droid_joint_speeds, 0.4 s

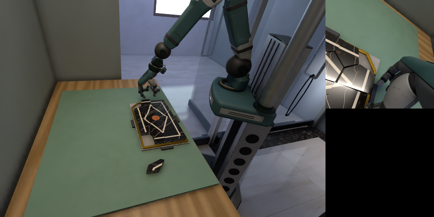R joints -14 19 128 14 2, 462 118 66, -29 -5 -95, 93 21 -30, 24, tips 15 19 124, 15 74 125, 6 43 74. Torso joints 629. Base. Camera 261 866 515, 13 -82 -56, -97 -23 11

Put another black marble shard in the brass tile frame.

[0.00, 0.08, 0.01, -0.09, 0.00, 0.74, 0.000, 0.000, 0.000, 0.000, 0.000, 0.000, 0.000, 0.000, 0.000, 0.000, 0.000, 0.000, 0.000]
